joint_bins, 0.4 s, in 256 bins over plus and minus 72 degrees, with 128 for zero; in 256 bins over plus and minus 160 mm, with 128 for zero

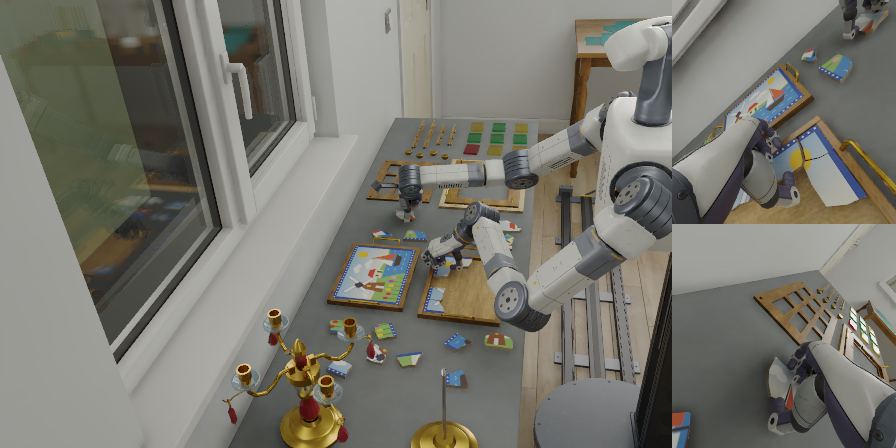R joints 46 19 -33 55 -1 -91 90, 664 -365 3, 0 0 -100, 21 -98 0, 29, tips 16 17 107, 16 78 108, 6 44 74, -10 40 66, -22 39 59. L joints 39 6 -69 92 4 -86 67, 509 -75 15, 1 0 -100, -100 4 -1, 24, tips 17 -20 107, 17 -72 108, 6 -45 63, -10 -42 56, -22 -41 51. Torso joints 665. Base. Camera 313 1415 1126, 27 -81 -53, -96 -26 -9

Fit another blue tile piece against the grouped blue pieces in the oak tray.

128 128 128 128 128 128 128 36 128 129 128 129 124 127 128 128 125 128 128 125 129 128 125 128 127 128 126 128 129 128 22 128 128 128 128 128 128 128 128 128 128 128 128 128 128 128 128 128 128 128
